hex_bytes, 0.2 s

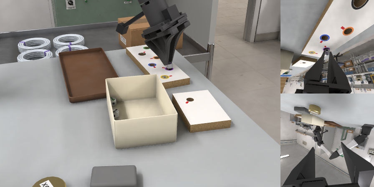R -237 238 257, 34 26 90, -90 37 23, 75. L 61 323 746, 44 87 -23, 70 -17 70, 14. Camera 363, -1 49 87, 100 1 0

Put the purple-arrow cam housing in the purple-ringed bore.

8008008008008008000008127E883481780A800F32
